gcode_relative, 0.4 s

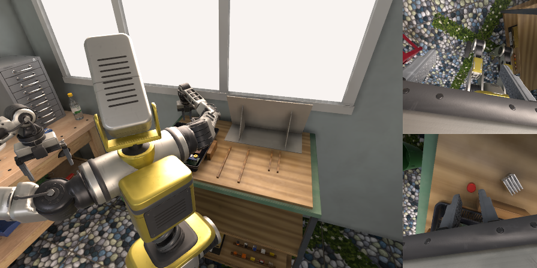R 557 -493 88, 15 -7 -99, -47 -88 -1, 30. L 290 230 278, 0 0 -100, 0 -100 0, 110. Base. Camera -480 136 768, 68 -48 -56, -60 -80 -5

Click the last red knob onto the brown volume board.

T1 G91 G1 X0.9 Y-0.9 Z-9.9 A0.3 B-0.2 C-0.2 S29.8
